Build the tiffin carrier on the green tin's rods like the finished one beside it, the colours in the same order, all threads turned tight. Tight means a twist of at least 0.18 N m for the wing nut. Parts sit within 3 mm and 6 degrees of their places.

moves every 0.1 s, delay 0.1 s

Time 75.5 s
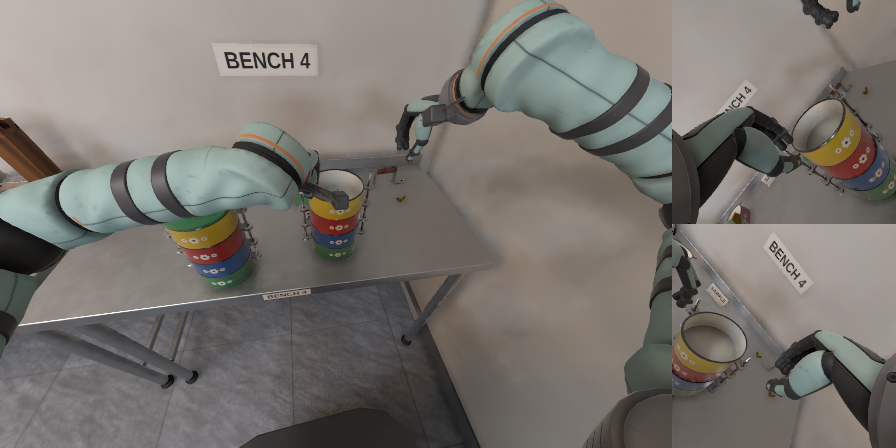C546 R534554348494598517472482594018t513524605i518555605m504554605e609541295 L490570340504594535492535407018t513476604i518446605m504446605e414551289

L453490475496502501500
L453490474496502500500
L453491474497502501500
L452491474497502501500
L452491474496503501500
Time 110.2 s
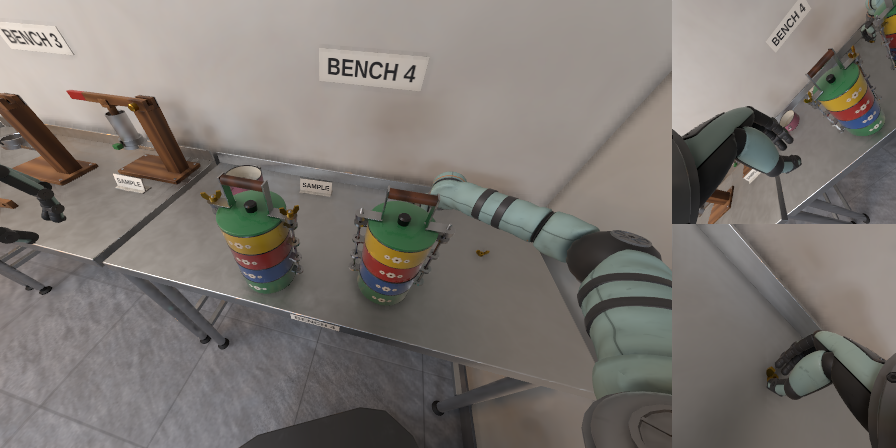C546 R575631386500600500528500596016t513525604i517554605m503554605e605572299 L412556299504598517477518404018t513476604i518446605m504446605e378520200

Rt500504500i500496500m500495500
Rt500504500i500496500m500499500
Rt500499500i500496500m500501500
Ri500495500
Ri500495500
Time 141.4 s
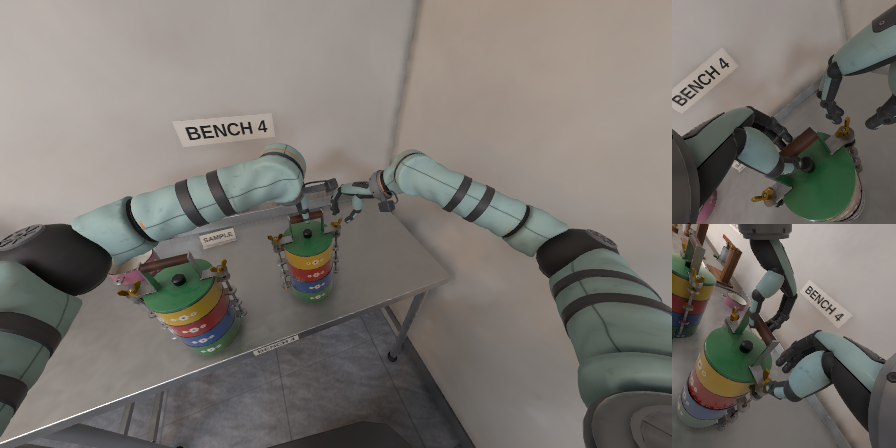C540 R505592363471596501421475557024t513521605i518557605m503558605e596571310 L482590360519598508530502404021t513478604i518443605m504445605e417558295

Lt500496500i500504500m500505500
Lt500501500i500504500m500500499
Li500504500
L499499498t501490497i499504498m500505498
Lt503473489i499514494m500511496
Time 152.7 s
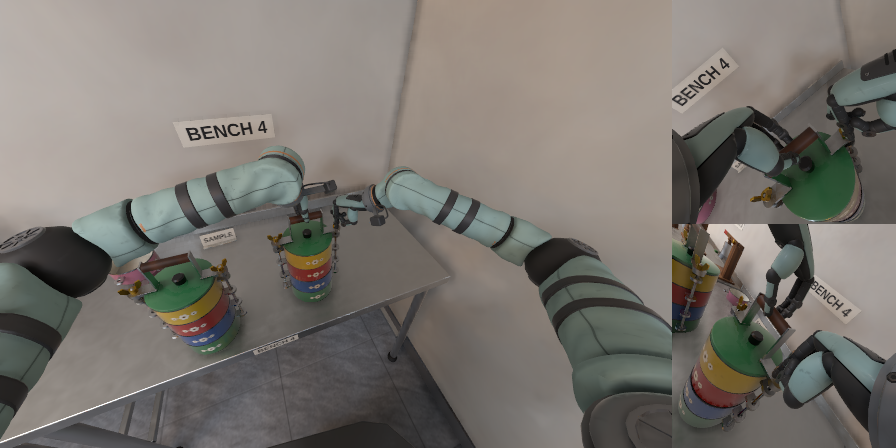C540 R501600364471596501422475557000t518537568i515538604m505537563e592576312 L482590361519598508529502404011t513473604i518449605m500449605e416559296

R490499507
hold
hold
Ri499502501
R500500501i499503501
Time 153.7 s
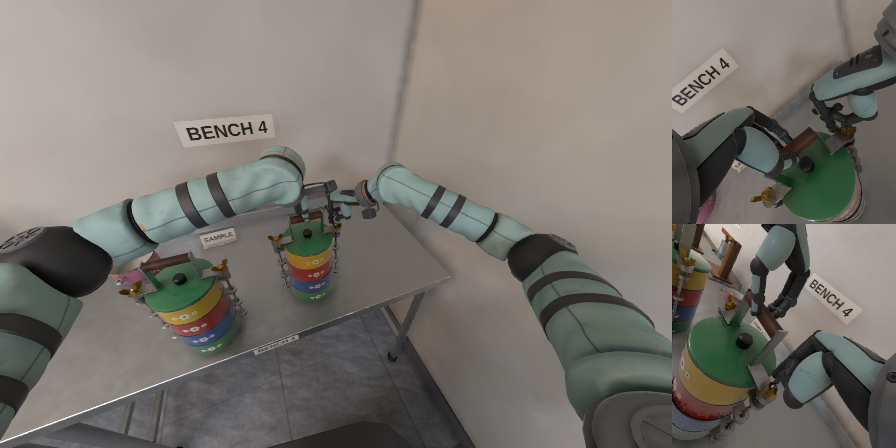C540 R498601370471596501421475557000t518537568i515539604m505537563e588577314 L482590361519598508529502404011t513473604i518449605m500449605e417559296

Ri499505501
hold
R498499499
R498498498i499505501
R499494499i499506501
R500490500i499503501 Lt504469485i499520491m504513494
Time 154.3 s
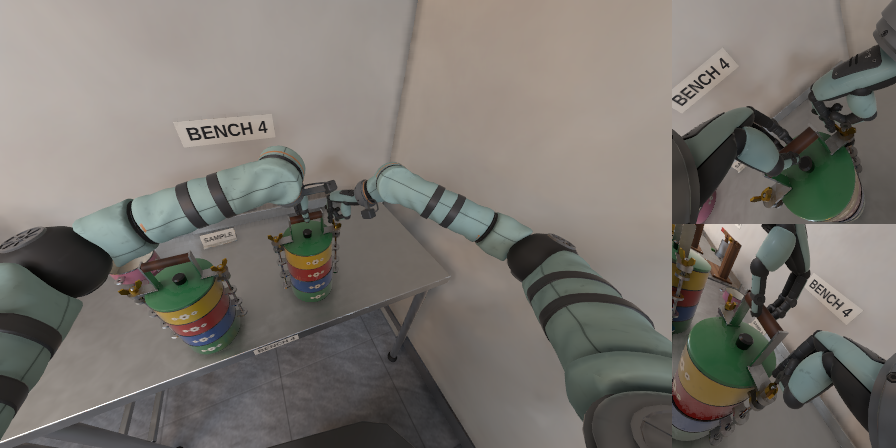C540 R498600369471596501422475557000t518537568i514540604m505537563e588577314 L482590361519598508529502404011t513473604i518449605m500449605e417559296

R501483501i500501500 L499506499t501489497i500507498m502504499
R503477501i500499500 L500502499t500501500i499500500m499500500
R504475501 L500500499t499501500i499499500m499499500
R504476501 L500497499t499501500i499498500m499498500
R503479500 L500492498t500501500i500498500m499498500
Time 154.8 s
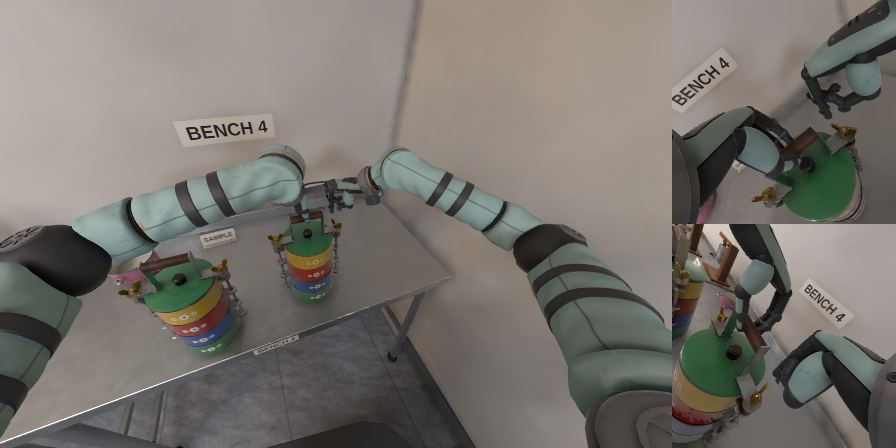C540 R500591369471596501421476557000t518537568i514541605m505537563e589571315 L482590360519598508529502404015t514476604i518447605m500448606e417558296

R502485498 L499488498500501500500t500502499i500497500m499497499
R500492498 L494484497502504500500t500504499i500495500m501495499
L488483496504508501500t499503500i500497500m502496500
L478487495507515503500i500499500
L470491494510521503500m503499500
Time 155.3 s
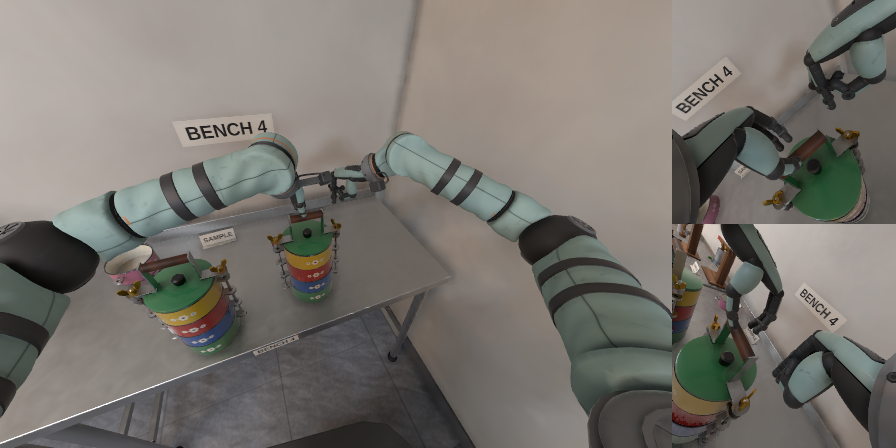C540 R501585370471596501421475557000t518537568i514540605m505537563e589568315 L480584359519598509523504403023t513479604i518442605m500443605e413556294

L466496492511524502500
L467498492510523502500m502500500
L475503494508517502500
L485507496505510501500
L494508498502505500500
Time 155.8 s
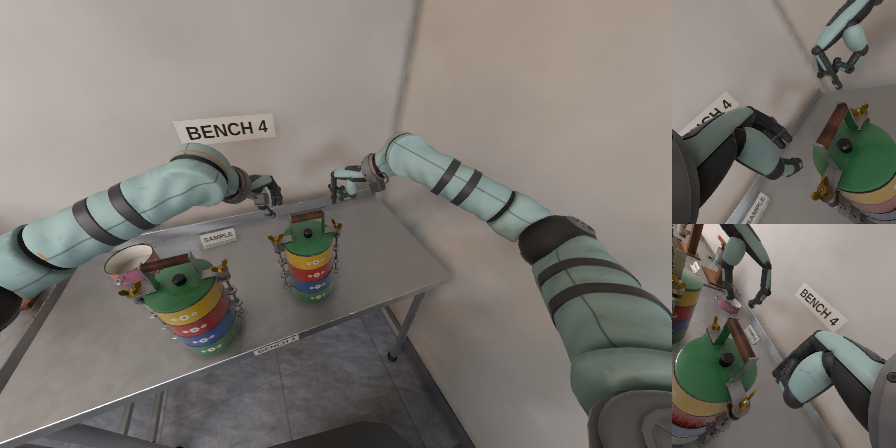C540 R501585370471596501421475557000t518537568i514540605m505537563e590568315 L465582357520596519485523404024t513480604i518443605m503442605e394564283

L500505500
L501502500
hold
R500498498
hold
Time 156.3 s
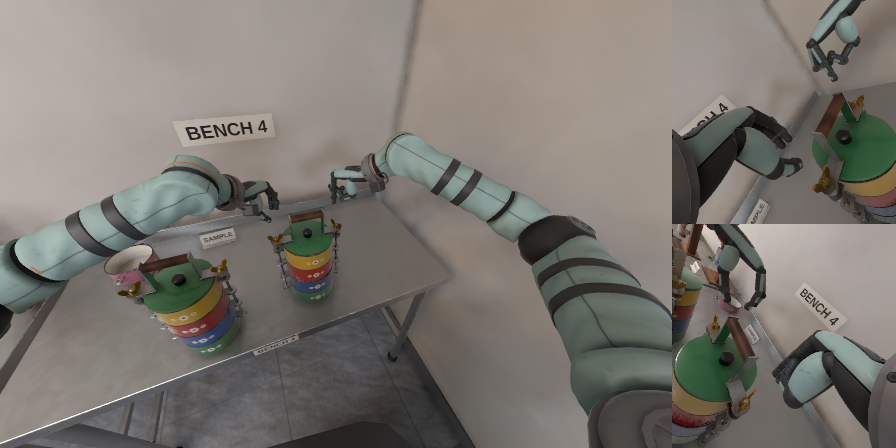C540 R501585370471596501421475557000t518537568i514540605m505537563e589568315 L463585357521596520480524405024t513480604i518443605m503442605e392567280

hold
hold
hold
R501499498
hold
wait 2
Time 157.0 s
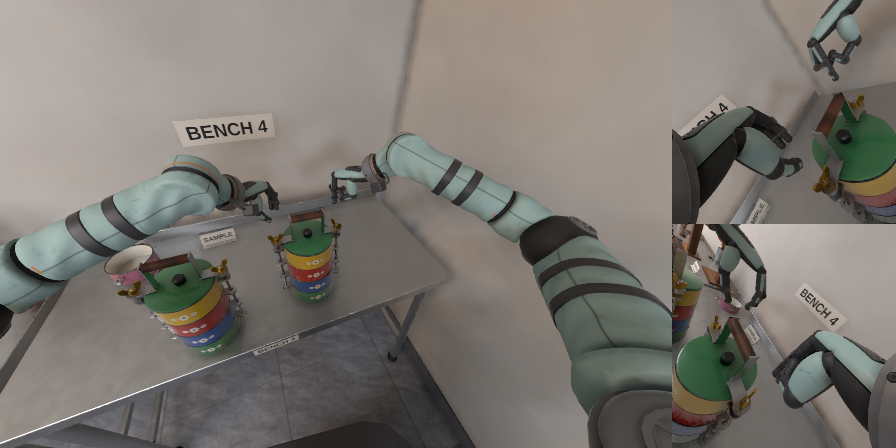C540 R501585369471596501421475557000t518537568i514540605m505537563e590568315 L463585357521596520480524405024t513480604i518443605m503442605e392567281

Rt500500502i500502501
Rt499498514i499514503m500500508
Rt497484532i500529504m499509527
Rt496464535i501538501m498533540
Rt496455523i503536498m499550534
Rt497464507i504523497m499545517
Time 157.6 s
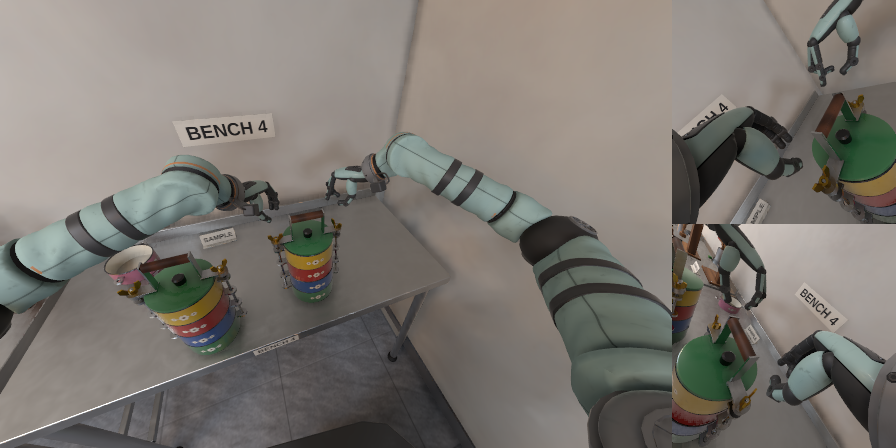C540 R501585370471596501421475557031t515518602i514570608m504552596e590568315 L463585357521596520480524405024t513480604i518443605m503442605e392567281

Rt499482498i503514496m500527503
Rt500493498m500511499
Rt500497499
Ri500503499
hold
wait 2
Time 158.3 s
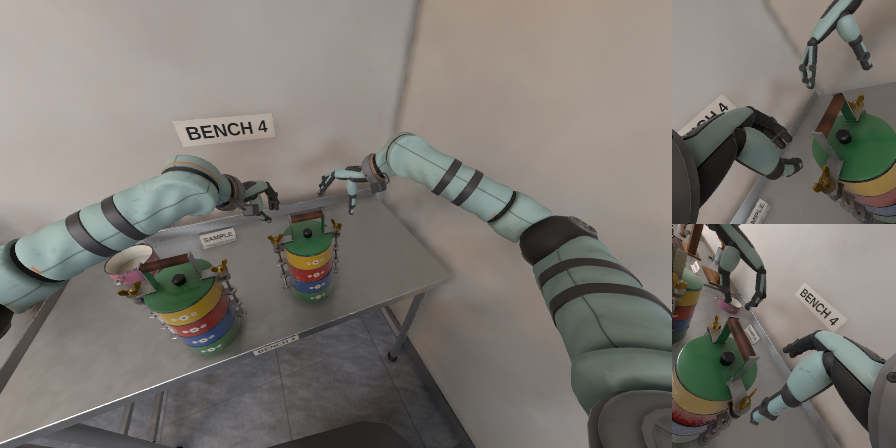C540 R501585370471596501421475557081t513490603i518587605m503590605e590568315 L463585357521596520480524405024t513480604i518443605m503442605e392567281

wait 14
R499495498 L500505498
R497492497500502499500t500507501i500497500m500497500 L500511498
R494492496498505498500t500513501i500491500m500491500 L500513499
R491493494497507498500t500516501i500488500m500487500 L500511499
R489494493497508498500t500513500m500487500 L499506498
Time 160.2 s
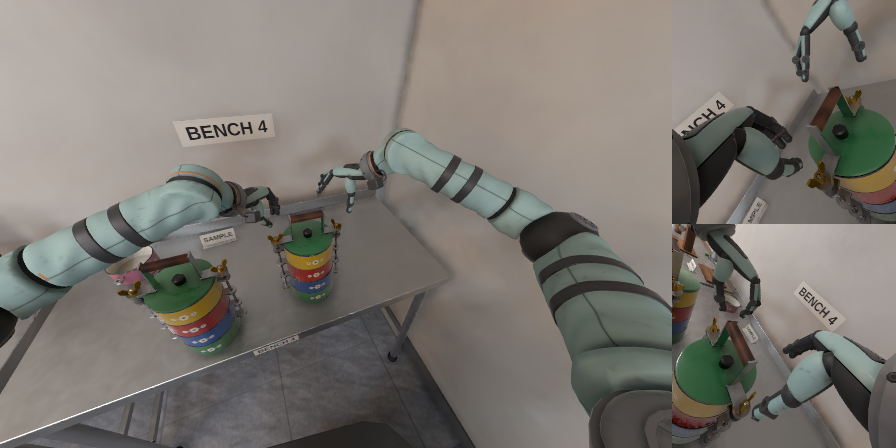C540 R500583369472596500423477560078t513495604i517584606m503587605e589566315 L463590357521596520480524405024t513480604i518443605m503442605e392569280

R487496492497509498500t500512500i500491499m500488500 L499501498
R487497492497510497500t500507500i500489500m500488500
R487496492496510497500t500507500i500494500m500493500
R488496492496510498500i500494500m500495500
R488497492496510498500t500504500i500498500m500499500
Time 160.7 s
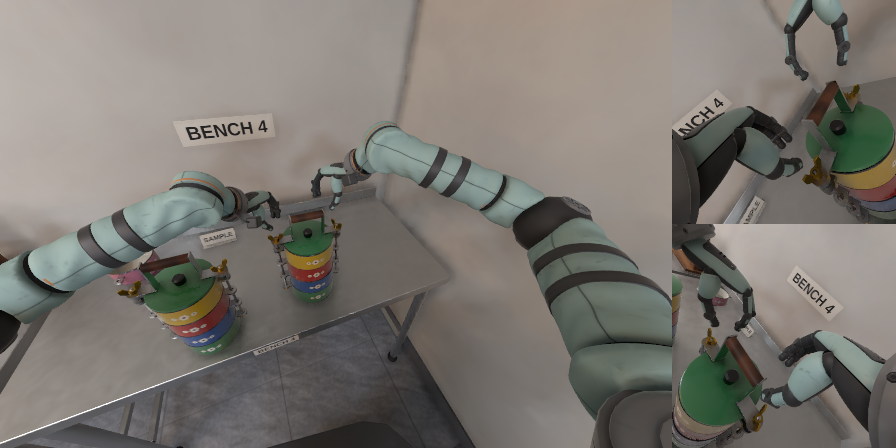C540 R493582366477597499434485574044t513512604i517568605m503568605e584560318 L463592357521596520480524405024t513480604i518443605m503442605e392570280

R488497492496509498500t501517497i500489499m500495499
R487497492496509498500t500503500i500497500m500499500
R487497492496510498500t501515497i500489498m500493499
R488498492496510498500t499492501i500504501m500500501
R491503493496508499500
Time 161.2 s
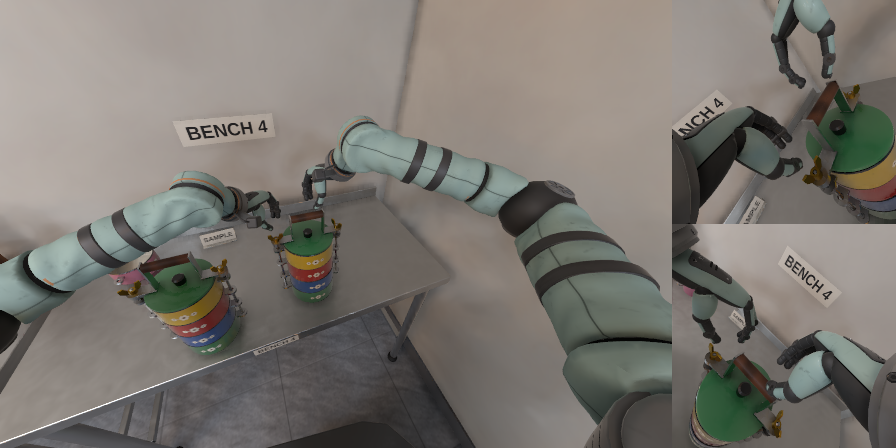C540 R487581362480598495449494586028t513522604i517560605m504564605e577555321 L463592357521596520480524405024t513480604i518443605m503442605e392570280

R493508495497506499500
R496513497 L501499499
R499517498
R500514498
R501508499t500503500i500496500m500497500
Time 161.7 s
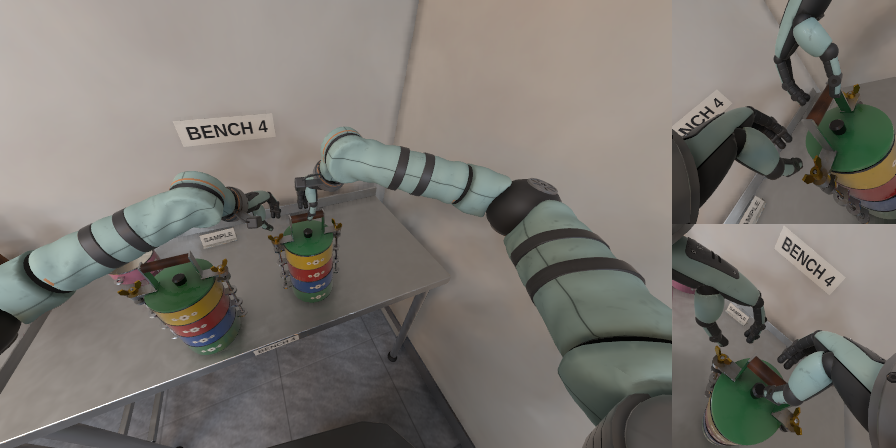C540 R483587360481598493457498590037t512515604i517564606m503564606e573556322 L463592357521596520480524405024t513480604i518443605m503442605e392571280

R501502499t500506500i500494500m500495500
Ri500494500m500494500
Rt500505500i500494500m500494500
Rt500504500i500493500m500494500
Rt500504500i500493500m500494500
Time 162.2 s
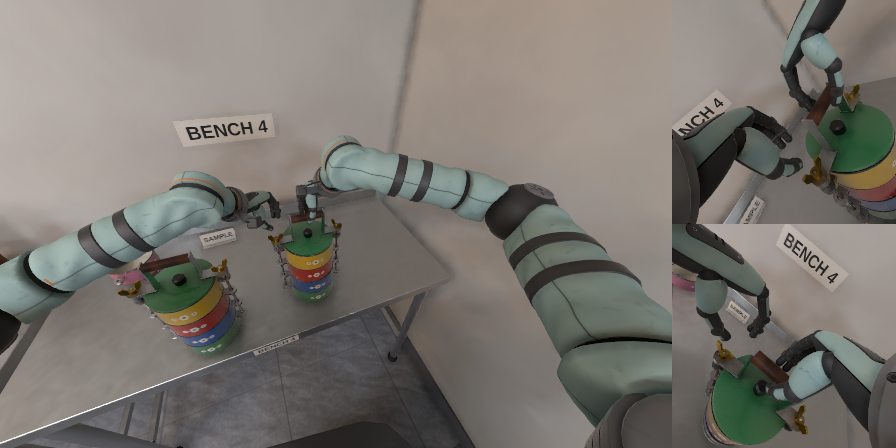C540 R483589360481598493457498590025t512520604i517558606m504559606e573558322 L463592357521596520480524405024t513480604i518443605m503442605e392571280

Rt500504500i500493500m500494500
Rt500504500i500493499m500494499
Rt500499500i500498499m500494500
Rt500501500i500496499m500499500
Rt502518494i499486495m500495497
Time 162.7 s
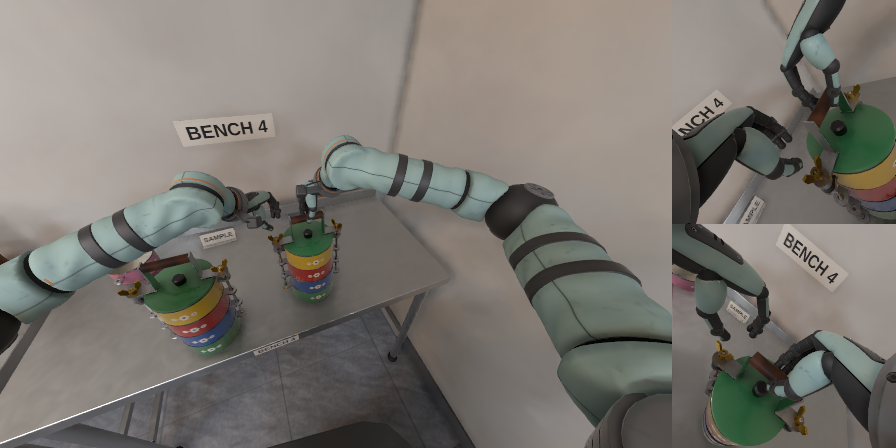C540 R483589360481598493457498590016t512522605i518552606m503551606e573558321 L463592357521596520480524405024t513480604i518443605m503442605e392571280

Rt504534484i499476489m500490494
Rt506542475i498470483m501486492
Rt506540476
Ri499470483m501485493
Rt505539477
hold
Li500499500
Lt512494500i501490501m500496501
Lt532480494i502470498m500480503
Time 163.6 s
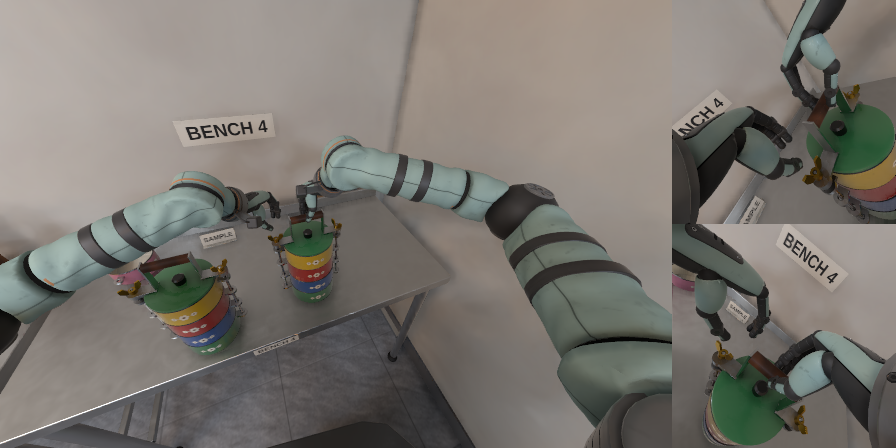C540 R483589360481598493457498590012t513526604i518550606m505550605e573558321 L463592357521596520480524405024t513480604i518443605m503442605e392571280

Lt543463482i503453489m500452497
Lt533451468i504449477m500441485
Lt506448462i503466481m500453482
Lt492457467i501484488
Lt488475481i500495495m500490491
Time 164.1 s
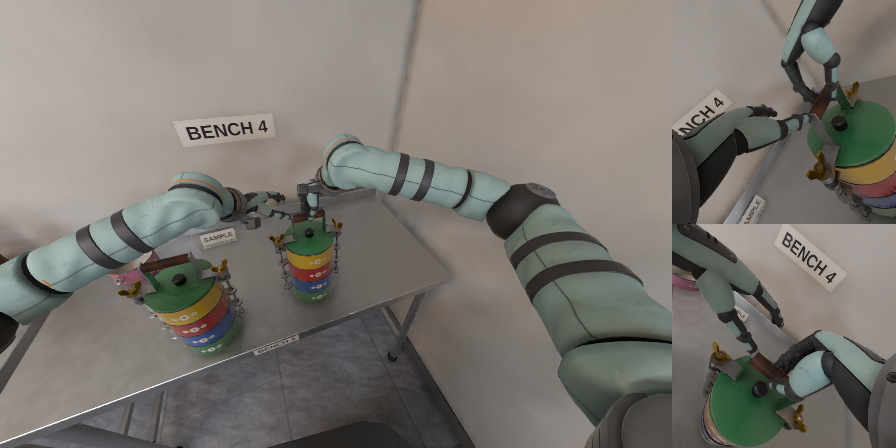C540 R484589360481598493457498590012t512526604i517550606m504551606e574558321 L462592356521596520480524405040t561439582i522387589m503384597e392571279

Lt496498500i497507506m500501500
Lt497512509i493531520m500535515
Lt491524512i493559522m500574503
Lt479534507i495566513m502581473
Lt472537496i499551502m502554462
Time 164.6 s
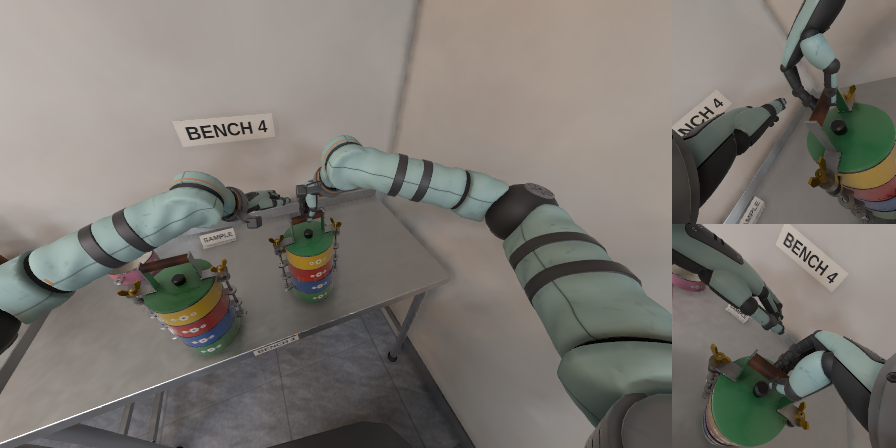C540 R483589360481598492457498590012t511526604i518550606m505551606e573558321 L463592357521596520480524405003t547424572i516408603m503409605e392571280

Lt479528494
Li500504499
Lt493507497i500502499m500502494
Lt496502498m500501495
R499500498 L500501498t498501499i500502499
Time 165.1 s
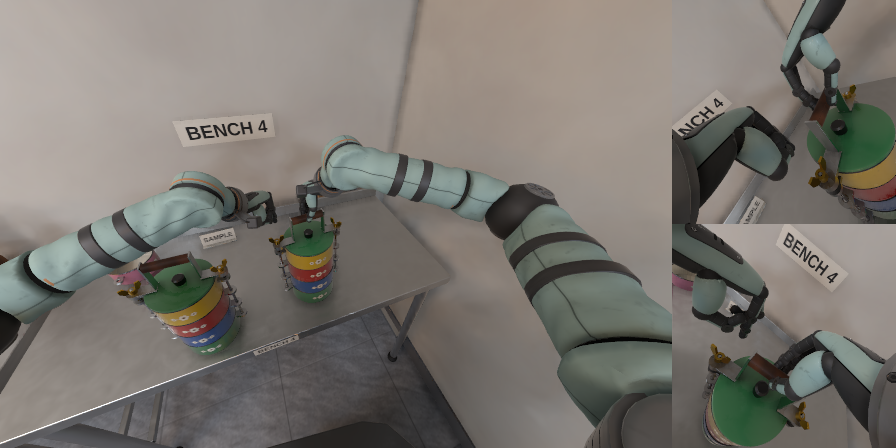C540 R483589360481598492457498590012t511526604i518550606m505551606e573558321 L463592357521596520480524405000t520461569i514457605m505463566e392571280

R499502498 L500503497t499501499i500499500
R500504498 L501507496i500499501
R500507499 L501510496
R500509499 L501512496
R500509499 L501511496
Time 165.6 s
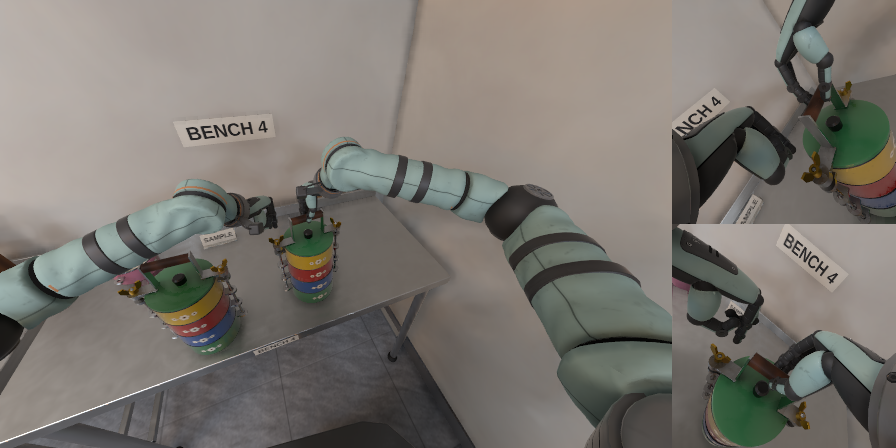C540 R483590360480598493457498590012t512526604i518550606m505551606e573558322 L463595356521596520480524405000t518463567i515461604m505464563e392573279

R500509500 L501509498
L501506499
hold
hold
hold
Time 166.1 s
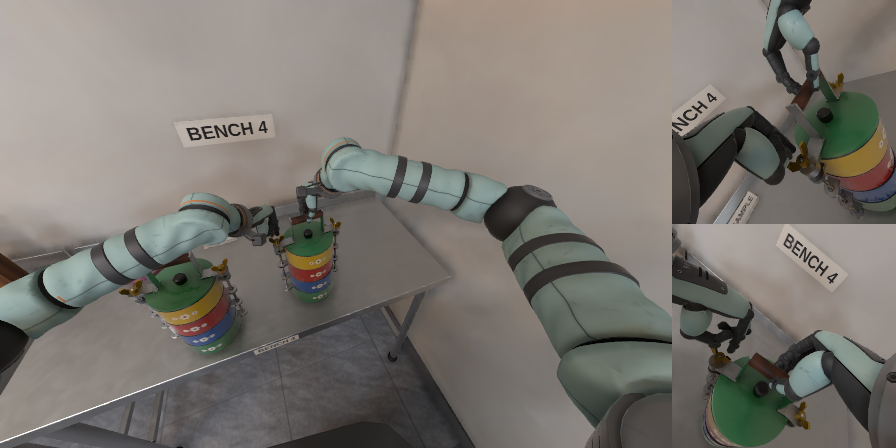C540 R483590361480598493457498590012t512526604i518550606m505551606e573559323 L464600355521596520480524405000t518463567i515460605m505464563e392576279

hold
hold
L500499502
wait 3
L506499497
L512499494
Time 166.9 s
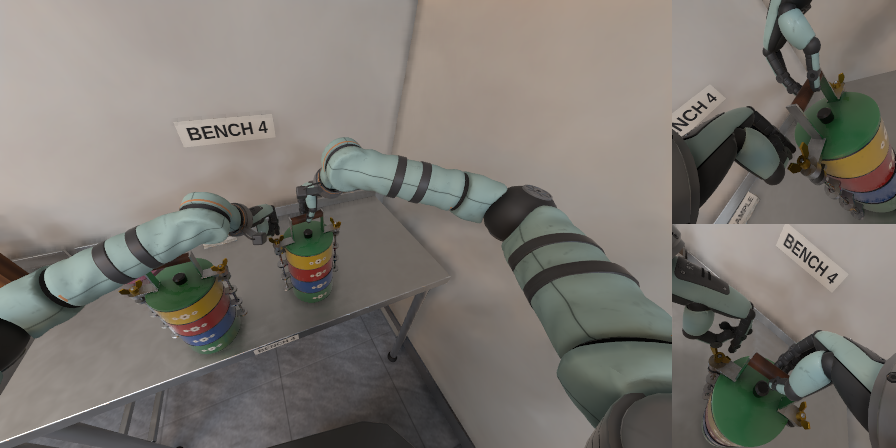C540 R483590361480598493457498590012t512526604i518550606m505551606e573559323 L464600355521596520480524405000t518463567i515460605m505464563e392576279

L512499489
L508499484i500501500
L501499482i500501500
L493499485
L487500491i500504499
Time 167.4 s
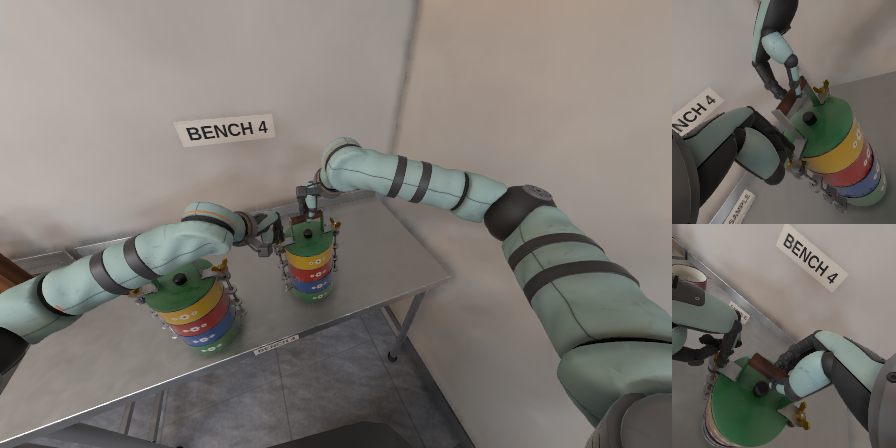C540 R483590361480598493457498590012t512526604i518550606m505551606e573558322 L468599349520596521480525405000t518463567i514456606m505464562e392577279

L484500498
L484499506i500505498
L485499513i501504499
L491499517
L498500518
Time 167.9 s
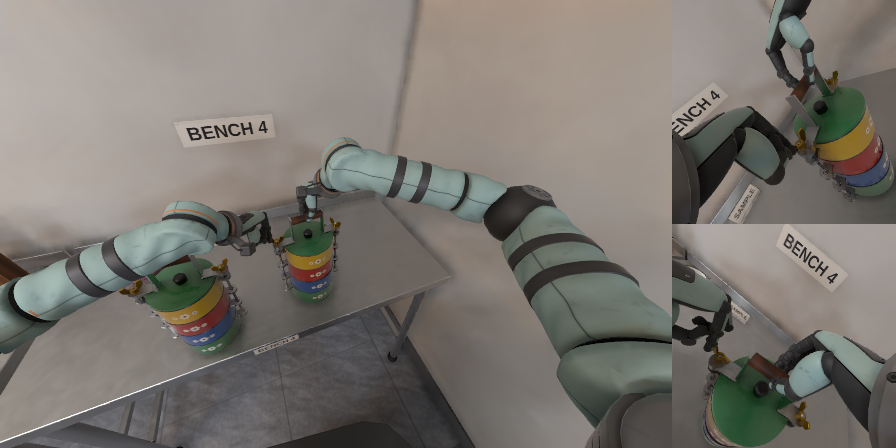C540 R483590361480598493457498590012t512526604i518550606m505551606e573559323 L460600349521596520480524405000t518463567i515463603m505464562e387576275

L507500515
L513499511i499498501
L516499503i499497501
L517499495i499496501
L515499488
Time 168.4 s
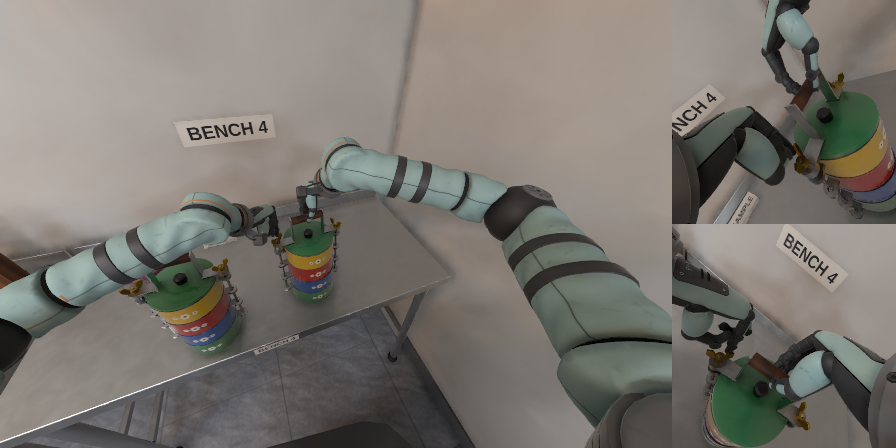C540 R483590361480598493457498590012t512526604i518550606m505551606e573559322 L465600355520596520480524405000t518463568i515463604m505464562e392576279

L510499483i499497501
L502499482
L494500484
L488500490i499499500
L483499497i500501500
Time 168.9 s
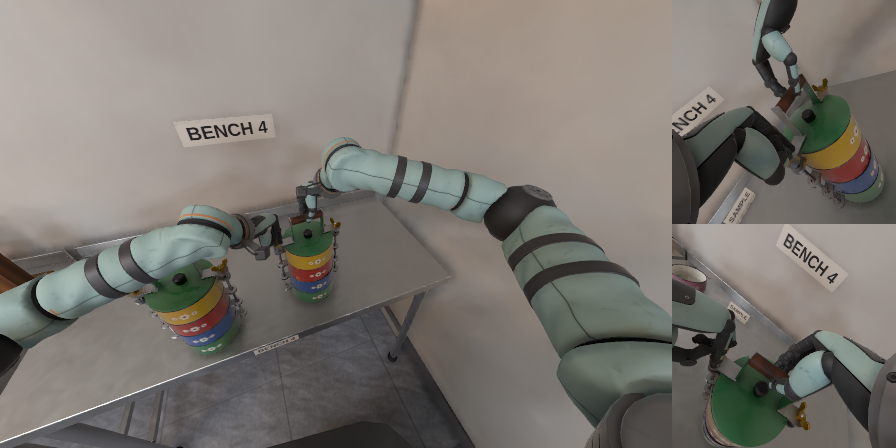C540 R483590361480598493457498590012t512526604i518550606m505551606e573558322 L466600347521596521480525405000t518463567i514458605m505464562e391577278

L484499505
L486499512
L492500517
L498500519
L506500516i499497501
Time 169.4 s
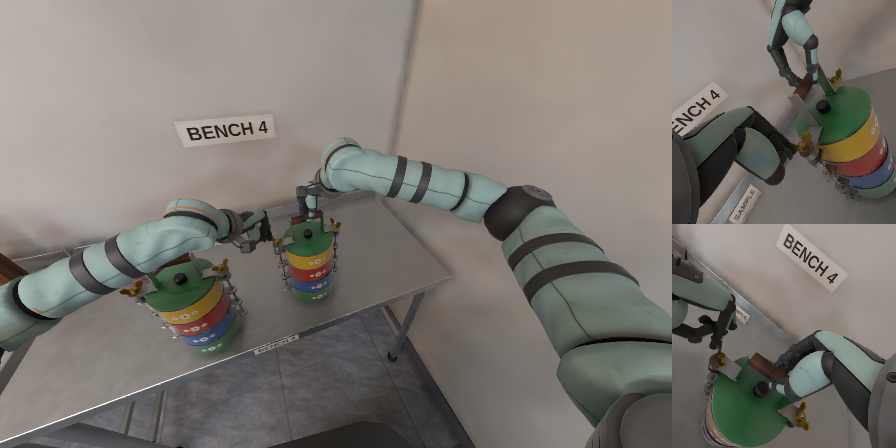C540 R483590361480598493457498590012t512526604i518550606m505551606e573559323 L460600352521596520480524405000t518463567i515463604m505464562e388576276

L513499511
L517499503i499496501
L517499495i499496501
L514499488
L509499483i499496501
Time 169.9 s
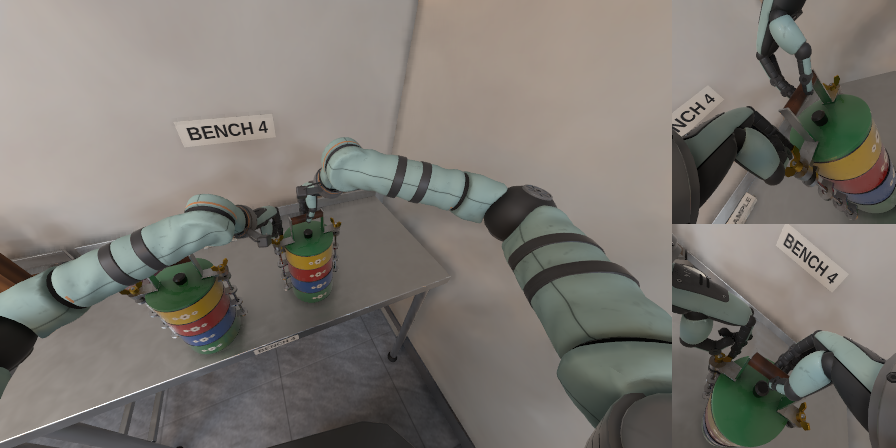C540 R483590361480598493457498590012t512526604i518550606m505551605e573558322 L467600354521596520480524405000t518463567i514458605m505464562e393577280

L502500482i499496501
L494500484i499499500
L488499490i500503499
L484499497
L484500505i500506499
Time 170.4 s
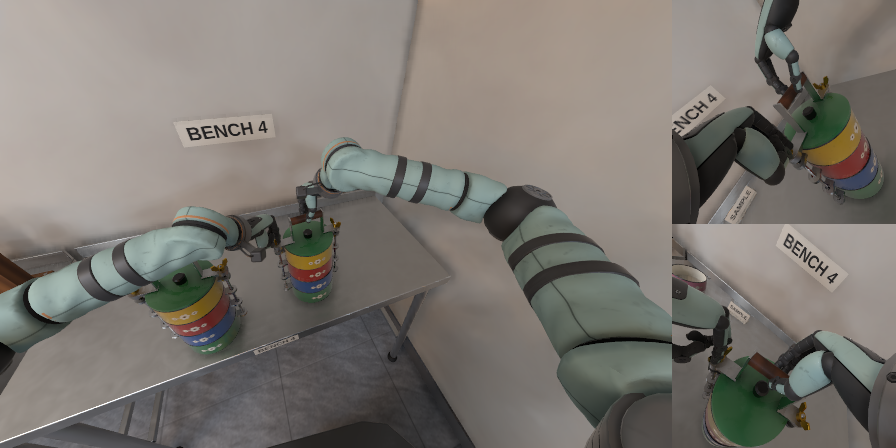C540 R483590361480598493457498590012t512526604i518550606m505551606e573559322 L465600346521596521480525405000t518463567i513452606m505464562e390577276

L485500512i500506499
L489500517i500506499
L496499519i500504498
L506499517i500501499
L513499512i500499500
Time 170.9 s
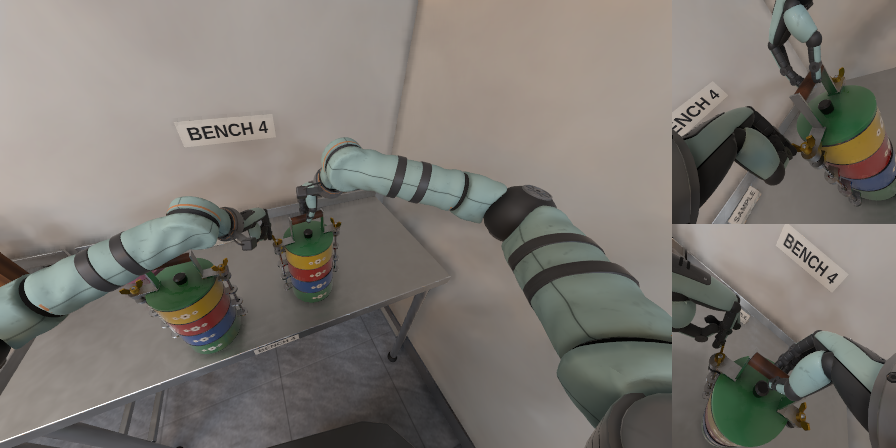C540 R483590361480598493457498590012t512526604i518550606m505551606e573559323 L460600354521596520480524405000t518463567i515465602m505464562e389576276

L516499503
L517500496i499496502
L516500489i499495502
L513500484
L507500482
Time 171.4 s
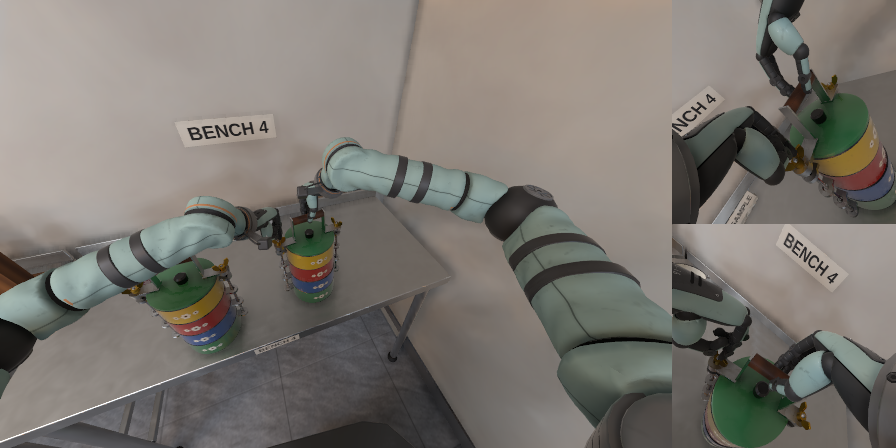C540 R484590361481598493457498590012t511525604i518549605m505550605e574558323 L467600352520596521480525405000t518463567i516465602m505464562e394577280

L500501484i499497501
L492501489
L486501495i500504499
L484500503
L486500511i500502500
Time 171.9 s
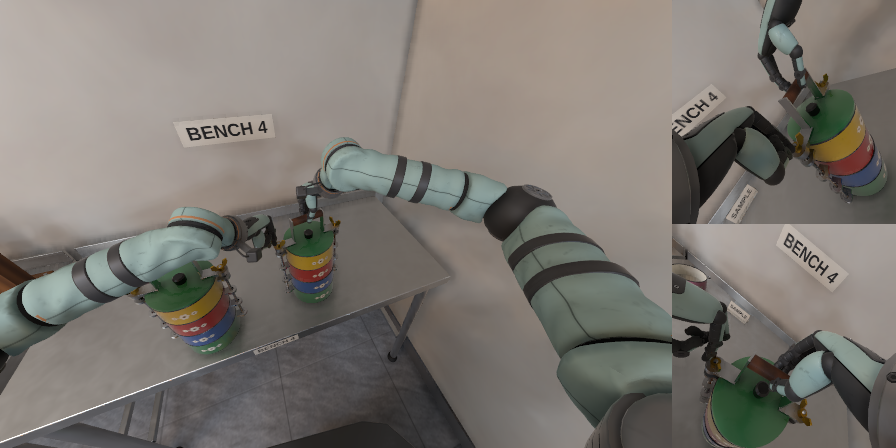C540 R483590361480598493457498590012t510525604i518549605m505550605e573558323 L463600347521596521480525405000t518463567i514460604m505464562e388577275

L492499516
L498499519
L506500516i499497501
L512500511i500497501
L515499503
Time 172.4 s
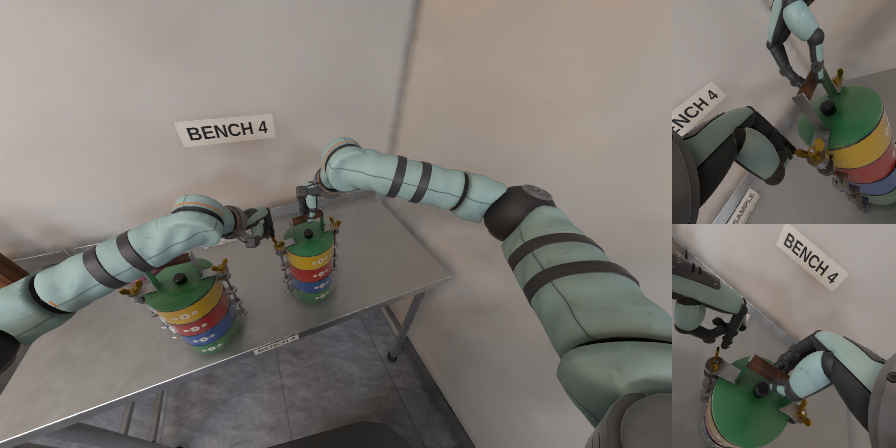C540 R483590361480598493457498590012t510525604i518549605m505550605e573558323 L462600355521596520480524405000t518463567i515461604m505464562e390577277

L515499495
L513500488
L509500486
L505499490
hold
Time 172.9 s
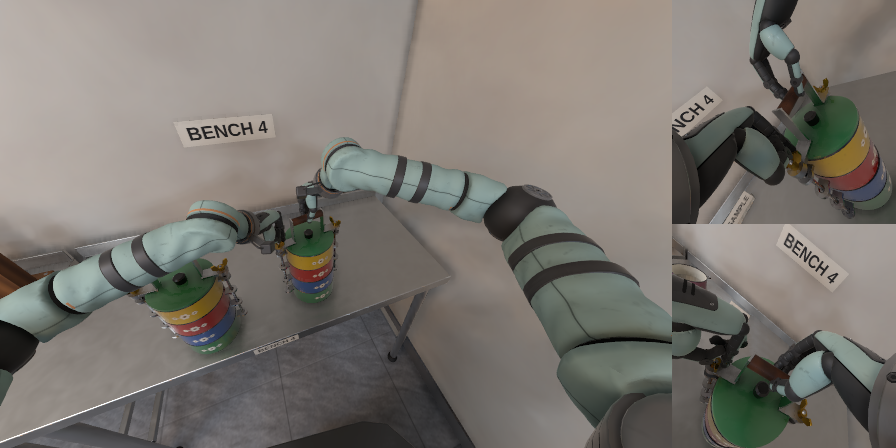C540 R483590361480598493457498590012t510525604i518549605m505550605e573558323 L468600351520596520480525405000t518463567i515461604m505464562e393578280

hold
hold
L496499495
L492500490
L494500492
hold
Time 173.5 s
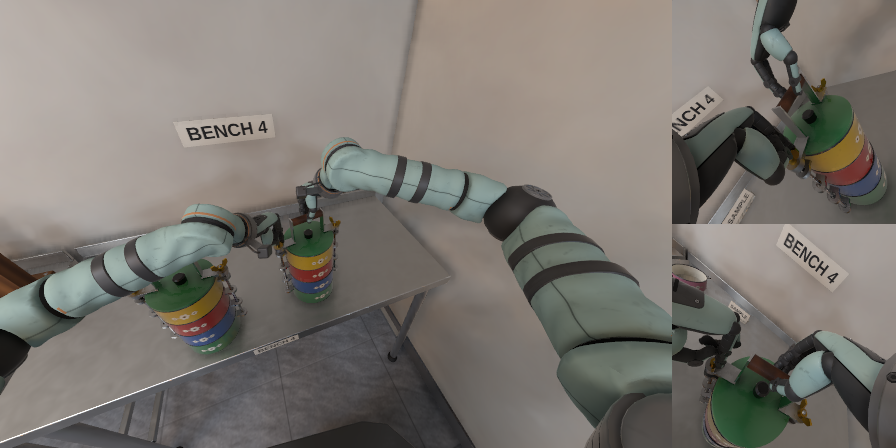C540 R483590361480598493457498590012t510525604i518549605m505550605e573558322 L467600348521596521480525405000t518463567i515458605m505464562e391578278

R500509500
L498500500i500502499
L499500500
L503500499
L506499499i500503499
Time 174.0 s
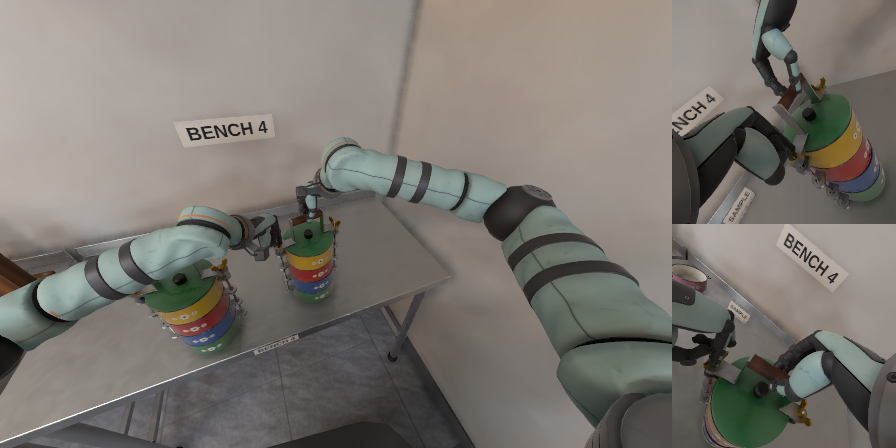C540 R483590361480598493457498590012t510525604i518549605m505550605e573558323 L467600347521596520480525405000t518463567i515458605m505464562e391578277

L504494499
Rt506532485i498478489m499489494 L501489499
R500505500t502512496i499492497m500496498 L498483498
R500502500t500499500i500501500m501500500 L496478498
R500500499t500499500m501501500 L496475498
